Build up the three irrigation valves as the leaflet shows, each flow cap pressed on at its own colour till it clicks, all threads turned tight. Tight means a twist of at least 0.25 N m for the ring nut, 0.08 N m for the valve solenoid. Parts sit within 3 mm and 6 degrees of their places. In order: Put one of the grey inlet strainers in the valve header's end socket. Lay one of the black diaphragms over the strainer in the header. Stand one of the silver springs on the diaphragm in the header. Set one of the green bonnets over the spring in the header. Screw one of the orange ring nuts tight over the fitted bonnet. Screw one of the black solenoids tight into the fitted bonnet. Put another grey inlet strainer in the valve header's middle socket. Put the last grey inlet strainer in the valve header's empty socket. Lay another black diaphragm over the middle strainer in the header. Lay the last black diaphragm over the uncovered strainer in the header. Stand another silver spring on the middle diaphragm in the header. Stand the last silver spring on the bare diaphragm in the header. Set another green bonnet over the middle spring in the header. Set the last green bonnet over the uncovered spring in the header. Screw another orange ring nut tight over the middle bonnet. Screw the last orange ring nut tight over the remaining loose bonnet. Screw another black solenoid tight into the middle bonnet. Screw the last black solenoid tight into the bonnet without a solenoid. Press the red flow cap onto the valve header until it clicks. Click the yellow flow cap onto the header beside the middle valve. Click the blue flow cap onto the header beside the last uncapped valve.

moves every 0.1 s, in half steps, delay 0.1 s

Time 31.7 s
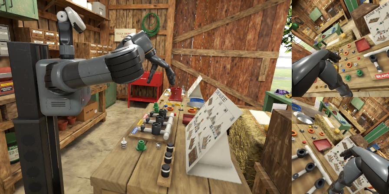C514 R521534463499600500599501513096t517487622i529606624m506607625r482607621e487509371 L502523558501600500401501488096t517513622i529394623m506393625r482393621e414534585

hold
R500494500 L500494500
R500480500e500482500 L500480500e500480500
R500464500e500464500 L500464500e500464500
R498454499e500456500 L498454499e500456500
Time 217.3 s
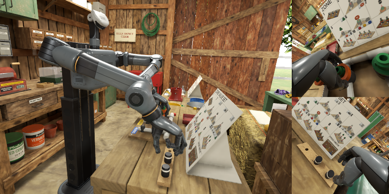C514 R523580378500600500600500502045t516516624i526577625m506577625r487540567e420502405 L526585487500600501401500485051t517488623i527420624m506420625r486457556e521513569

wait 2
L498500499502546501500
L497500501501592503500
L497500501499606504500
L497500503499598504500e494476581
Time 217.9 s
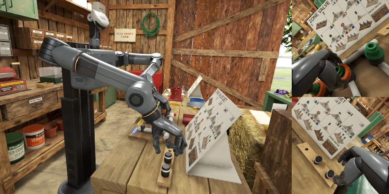C514 R523580378500600500600500502045t516516624i526577625m506577625r487540567e420502405 L526585487500600502408499538051t517488623i527420624m506420625r486457556e521510582

L497500503499562502500
L497500501500522500500
hold
L497500501499500502500
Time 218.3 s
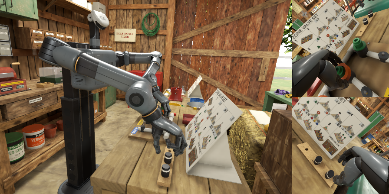C514 R523580378500600500600500502045t516516624i526577625m506577625r487540567e420502405 L526585487501600502422500562051t517488624i527420624m506420625r486457556e520508588

hold
hold
L506502494499498502500t501488499i499507500m500507499
L517502489497498503500t500496500i500502500m500502500
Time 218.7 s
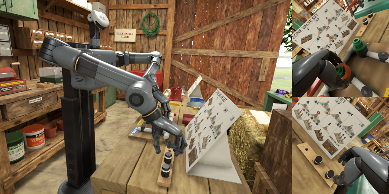C514 R523580378500600500600500502045t516516624i526577625m506577625r487540567e420502405 L526585487500600501422499562051t517489624i526421624m506421624r486457556e520508588

L534502500t500499500i500498500m500498500
L552502510t500497500i500496500m500496500
L562502499t500495500i500495500m500495500
L558502481t501493500i500496500m500496500e502496482
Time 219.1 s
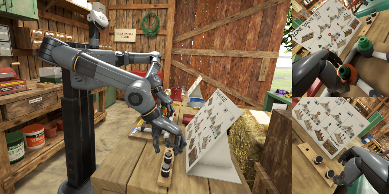C514 R523579379500600500600500503045t516516624i526577625m506577625r487540567e420502405 L535586488499600501422499562063t513499623i527419625m506419624r486457556e520508590

L541500457t504496501i501494500m500493500r500501502e505496462
L517500442t506497501i501495500r500501505
R496502494 L488500438t509497501r500501505
L460500445t511499501i500498500r500501505
